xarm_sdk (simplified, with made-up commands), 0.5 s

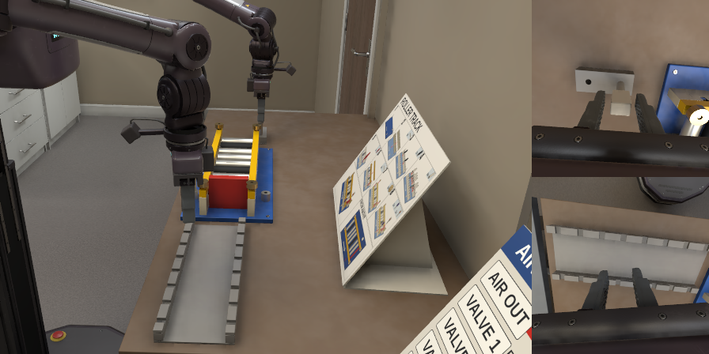R 436 -310 142, 0 0 -100, -20 98 0, 31. L 551 443 77, 0 0 -100, 0 -100 0, 40. Base. Camera 565 -1103 573, 0 91 -42, 100 1 3
right.set_servo_cartesian([436.0, -310.0, 142.2, -179.9, 0.0, -168.5])
right.set_gripper_position(239)
left.set_servo_cartesian([551.2, 443.3, 76.6, -179.9, 0.2, -0.2])
left.set_gripper_position(308)
base.move(0.0, 0.0, 0.0)

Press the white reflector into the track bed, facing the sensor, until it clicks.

right.set_servo_cartesian([435.9, -309.9, 142.4, -180.0, 0.0, -168.5])
left.set_servo_cartesian([550.6, 443.4, 76.5, -179.9, 0.3, -0.2])
left.set_gripper_position(0)
